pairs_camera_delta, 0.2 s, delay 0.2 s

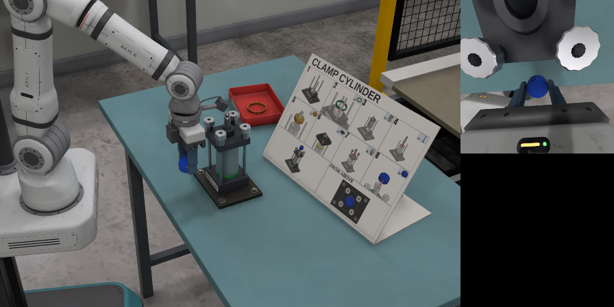R -101 23 1558, 0 81 58, 45 52 -73, 43. Camera 1027, 0 -81 -58

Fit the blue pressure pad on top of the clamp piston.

position x=+29 y=-83 z=-41 rotation rx=+0.1 ry=-0.1 rz=+0.2 grip=-13
